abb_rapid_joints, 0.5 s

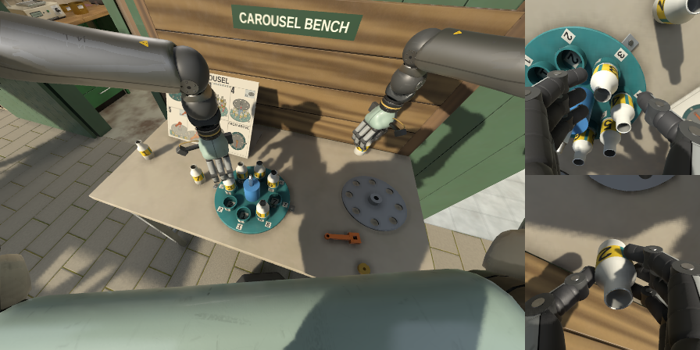R joints 114 48 -124 76 -77 19 11, 595 -426 119, 1 1 -100, -26 97 1, 36, tips 0 -25 144, 23 20 146, 0 29 147, -23 20 146. L joints 118 25 -116 110 -68 20 8, 487 108 134, -2 -1 -100, 96 26 -2, 55, tips 0 36 145, 23 -34 146, 0 -36 146, -23 -34 147. Torso joints 720. Base. Camera 128 -7 586, 58 -3 -81, -6 -100 0
T_ROB_R: MoveAbsJ [114.2,48.0,-124.5,76.1,-77.2,19.3,10.6], vmax, fine, tool0;
T_ROB_R: g_MoveTo 36.0;
T_ROB_R: Set_thumb [0.0,-24.6,144.1];
T_ROB_R: Set_index [23.0,20.2,145.5];
T_ROB_R: Set_middle [0.0,29.0,147.0];
T_ROB_R: Set_ring [-23.0,20.0,145.6];
T_ROB_L: MoveAbsJ [118.4,25.5,-116.5,110.1,-68.1,20.2,7.9], vmax, fine, tool0;
T_ROB_L: g_MoveTo 54.5;
T_ROB_L: Set_thumb [0.0,36.0,144.7];
T_ROB_L: Set_index [23.0,-34.3,146.4];
T_ROB_L: Set_middle [0.0,-36.2,146.5];
T_ROB_L: Set_ring [-23.0,-33.9,146.7];
Set_torso [719.7];
Set_base [0.0,0.0,0.0];

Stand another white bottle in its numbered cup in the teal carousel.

T_ROB_R: MoveAbsJ [121.7,44.8,-124.4,96.4,-75.6,21.1,35.7], vmax, fine, tool0;
T_ROB_R: g_MoveTo 21.0;
T_ROB_R: Set_thumb [0.0,-15.7,142.1];
T_ROB_R: Set_index [23.0,18.0,145.6];
T_ROB_R: Set_middle [0.0,15.9,144.1];
T_ROB_R: Set_ring [-23.0,18.9,145.6];
T_ROB_L: MoveAbsJ [119.0,34.0,-122.8,104.7,-69.1,19.1,7.4], vmax, fine, tool0;
T_ROB_L: Set_thumb [0.0,37.0,144.7];
T_ROB_L: Set_index [23.0,-34.8,146.1];
T_ROB_L: Set_middle [0.0,-34.7,147.1];
T_ROB_L: Set_ring [-23.0,-34.5,146.8];
Set_base [0.0,0.1,0.0];
